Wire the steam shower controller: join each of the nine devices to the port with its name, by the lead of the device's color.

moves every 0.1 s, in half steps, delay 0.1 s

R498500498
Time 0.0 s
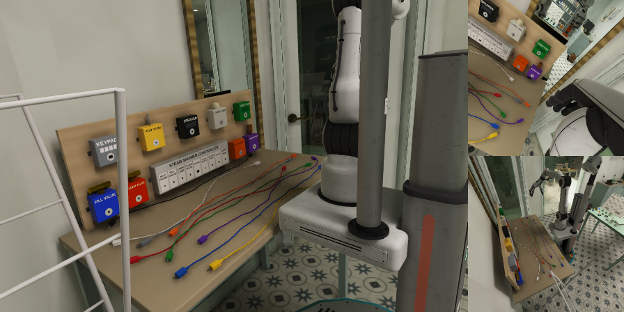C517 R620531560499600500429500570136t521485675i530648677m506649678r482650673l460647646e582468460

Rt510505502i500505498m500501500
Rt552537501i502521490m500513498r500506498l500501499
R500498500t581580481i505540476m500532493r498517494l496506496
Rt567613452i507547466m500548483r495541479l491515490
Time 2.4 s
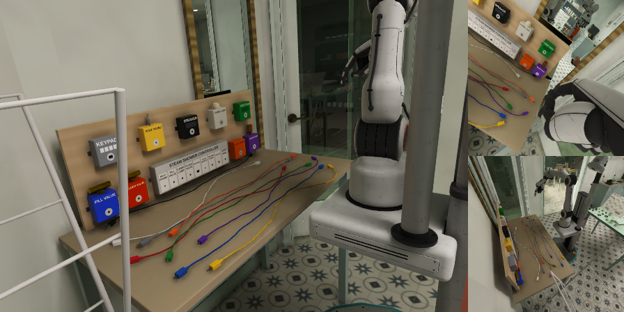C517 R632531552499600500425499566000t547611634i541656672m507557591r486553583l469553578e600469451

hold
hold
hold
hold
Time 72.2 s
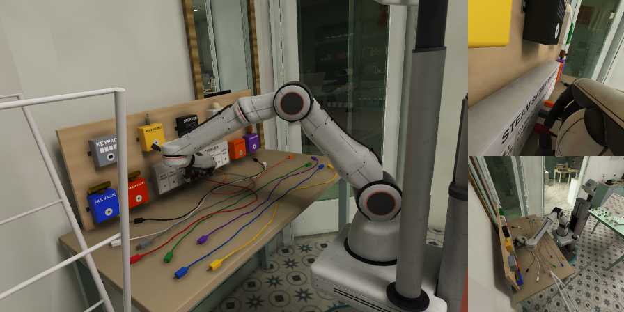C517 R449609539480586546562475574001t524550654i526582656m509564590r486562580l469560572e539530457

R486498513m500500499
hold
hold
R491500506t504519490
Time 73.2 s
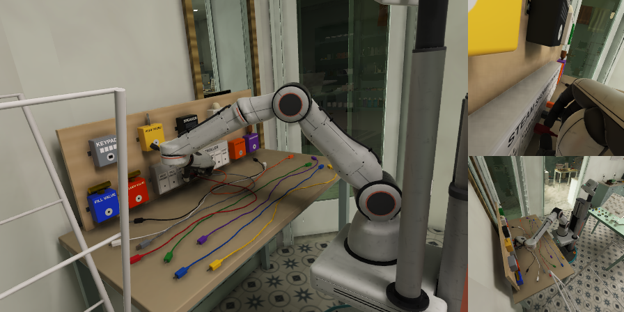C517 R448608540480586546562475574003t523549654i525584657m509564589r486562580l468560573e539530457

R502498502t501498500i500502500l501500500
R504498501t501496500i500505500m500499503r500499502l501499501
Rt501496501i499504500m500499508r500500505l500499502
Rm500499508r500499506l501496505
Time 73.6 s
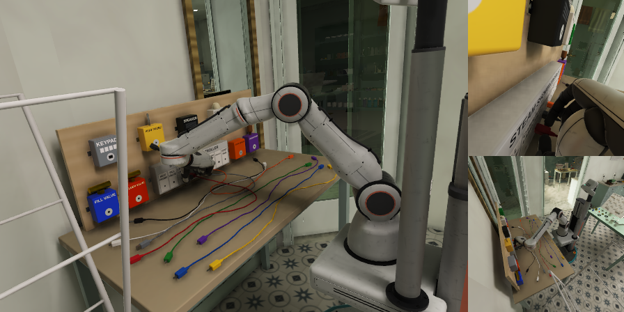C517 R448609540480586546562474574009t524545654i525588657m509563593r486561582l469559574e539530457

Rm500500509r500495506l501497508
R504496497t501498500i500502500m500499508r500496506
R513482491t500496500i499505500m500498505r500499506l501500505
R523466481500498500500m500500503
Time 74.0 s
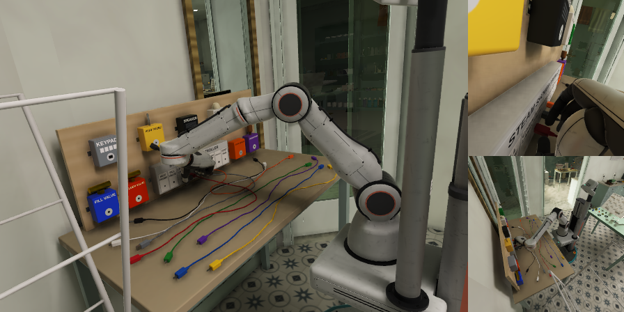C517 R449608539480586546562474574013t524542654i524591657m509561603r486557590l469555582e540529457

R532450465500492500500i500502500m500500502r500500503l501500502
R532446455498486500500t500499500
R520452459496476503500m500500501
R506468468495468503500r500500501
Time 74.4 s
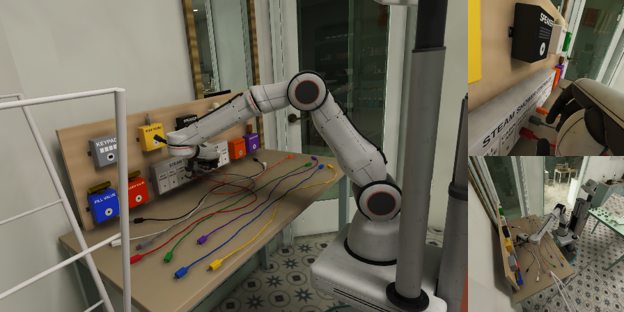C517 R454597531474586543553475581016t524540655i524594657m509561605r486557593l470555584e552520452

R496480470494464501500
R493482465494462501500
R493484456494464501500
R492484453492464502500
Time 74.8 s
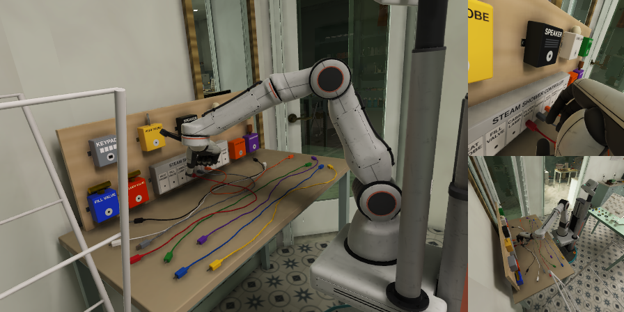C517 R451594522464588531530479593016t524540655i524594657m509561605r486557594l470555584e565515449

R492488449492462502500
R493490446494462501500
R496494440494462501500
R498496437494464501500
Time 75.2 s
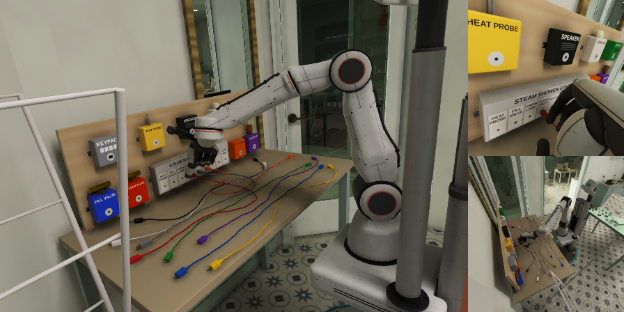C517 R449592510457589517503483598016t524540655i524594657m509561605r486557594l470555584e576511446

R499496433494464501500
R500498431492462500500
R504500430492462500500
R506502429494462499500
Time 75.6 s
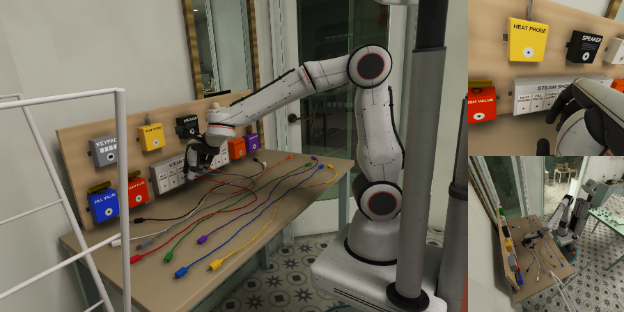C517 R448592494455589501476487596016t524540655i524594657m509561605r486557594l470555584e586510444

R510504427494464499500
R513506424493464497500
R515506423493462497500
R517508423493462497500
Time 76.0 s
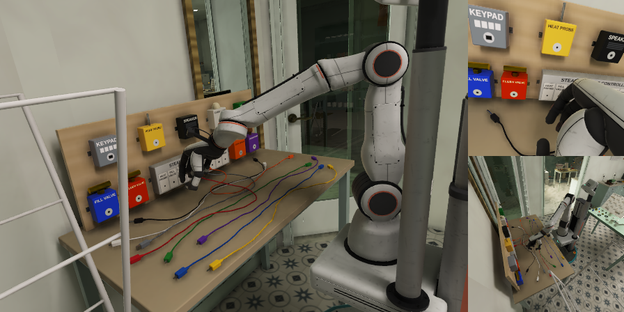C517 R450594477458590486451490586016t524540655i524594657m509561605r486557594l470555584e594510442

R523512422495462497500
R527514421495462497500
R530518425493464495500
R532522426495464495500
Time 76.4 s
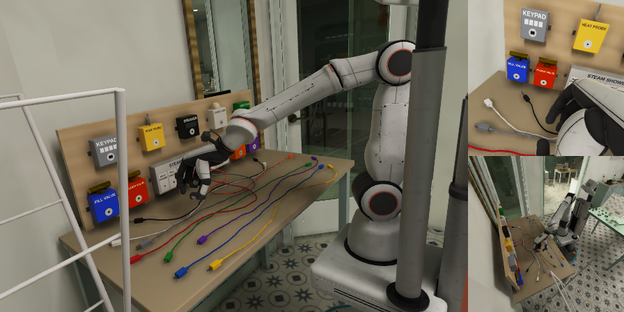C517 R456597459466590473429494570016t524540655i524594657m509561605r486557594l470555584e601510441

R536526427495462495500
R541532429495462495500
R542542434495464495500
R541554443495470495500
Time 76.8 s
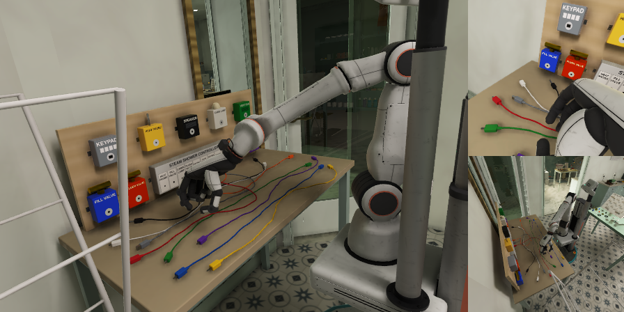C517 R464605444478591464413497549016t524540655i524594657m509561605r486557594l470555584e605511440

R529556462495480497500
R515548483497490496500
R507530494
hold
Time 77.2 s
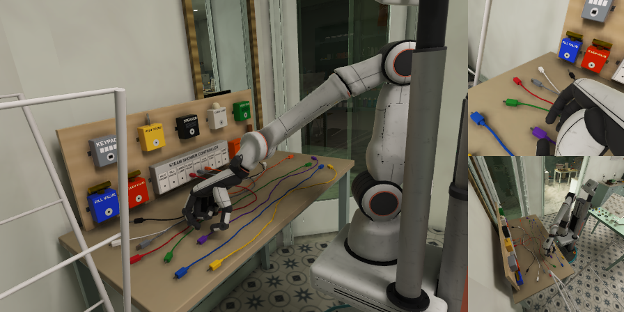C517 R468615438483591461408500540016t524540655i524594657m509561605r486557594l470555584e602510441

R500498500498500500500
hold
hold
hold
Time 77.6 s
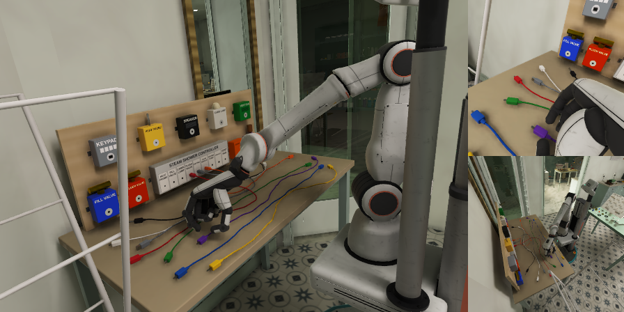C517 R468615438483590461408500540016t524540655i524594657m509561605r486557594l470555584e602510441

hold
hold
R500500500
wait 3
R498508502t500501500i500499500
R495516505t501505499i501495498m500500499r500500498l500500499
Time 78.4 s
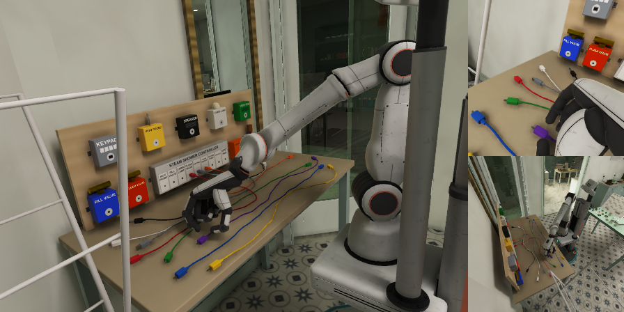C517 R468615438483590461408500540016t524540655i524594657m509561605r486557594l470555584e601510441

R493522506t500502500i500498500m500500501r500501500l500500501
R495522503t500502499i500497499m500501500r500501500l501500500
R498522502t501509497i501491497m500500497r500500497l501501497
R500516502t500499500i499500500m499500500r500499500l501500500
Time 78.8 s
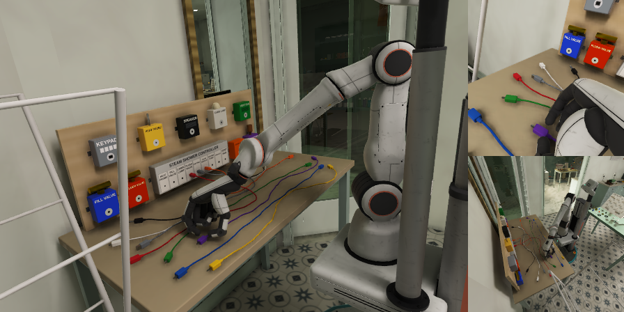C517 R467620439483590460408500540011t524544654i525590656m509562605r486558593l470556584e596510442

R500508502t501504499i501495499m500500499r500500499l500500499
Rt499497502i499503502m500500502r500500502l500500502
R502500502
hold
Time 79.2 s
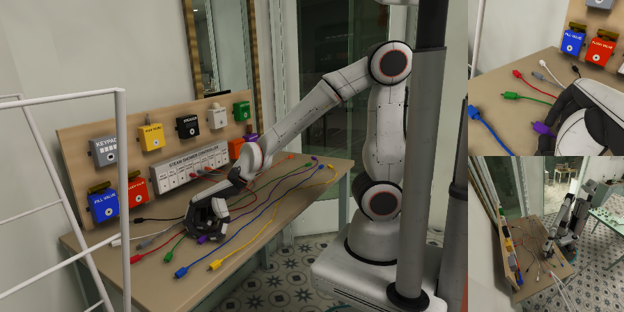C517 R466622439483590460408500540007t525546654i525587656m509561604r486557593l470556584e595510442

Rt500498501
Rt500503501i500498501
Rt500505501i501496501
Ri501495500
Rt499503500i500495500
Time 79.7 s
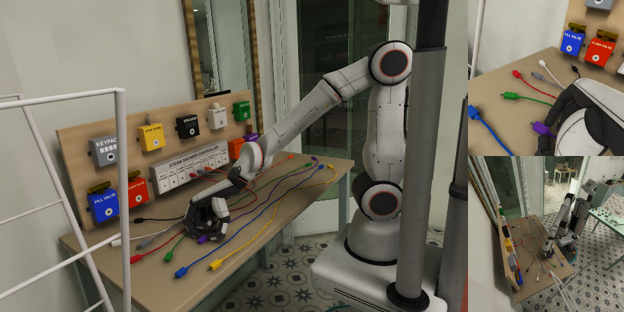C517 R466621439483590461408500540003t525549655i526585657m509561605r486557594l470556584e595510442

Rt500500499i500498499
Rt500505497i501494497m500500497r500500497l500500497
Rt501510495i502490494m500500495r500500496l501500496
Rt501511495i502489494r500500496
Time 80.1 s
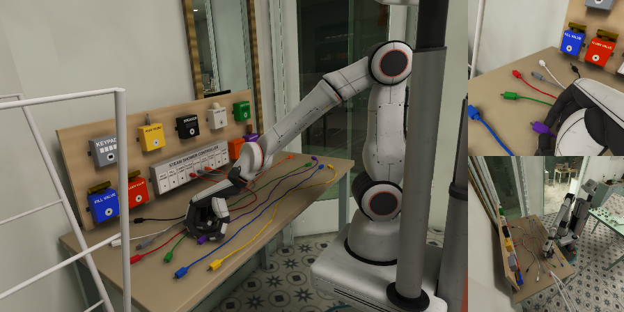C517 R466622439483590460408500540001t525550654i526583656m509561603r486557592l470556583e595510442

Rt500508497i501492497m500500495r500500496l501501496
Rt500504499i500496499m500500496r500500496
Rm500500496r500501496l501501497
Rt501506498i501494497m500500496r500501496l500501497
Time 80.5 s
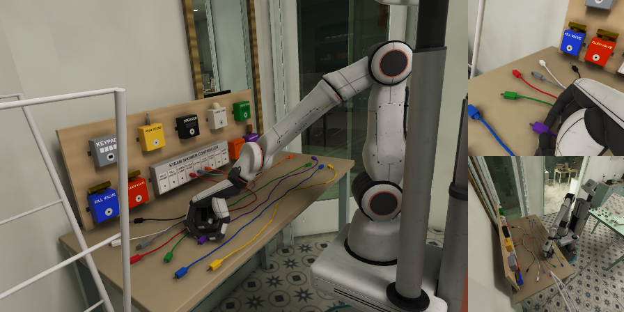C517 R466622439483590460408500540001t525550654i526583656m509562597r486557587l470557578e595510442

Rt501507497i501493496m500500496r499501496l500501497
Rt501509497i502491496m500500496r499501496l500501497
R500496498t501510496i502490495m500501497l500501497
R492486489t501508497i502492496m500501497r500502498
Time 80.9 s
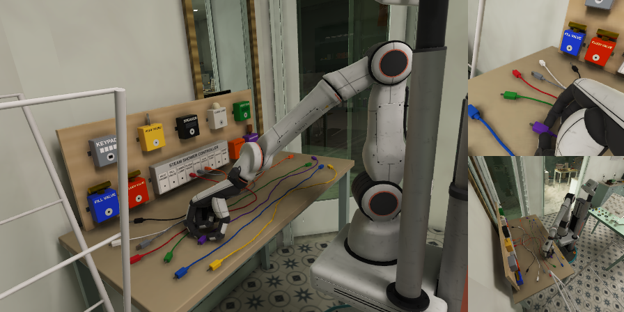C517 R466622439483590460408500540000t525550654i526582656m509562592r486558582l469558574e595510442

R483470479i501493497m500502498r500502498
R472458463t501504499i500495498m500502498l500501499
R463450458r499502499
R465442491498504500500t501506498i501493497
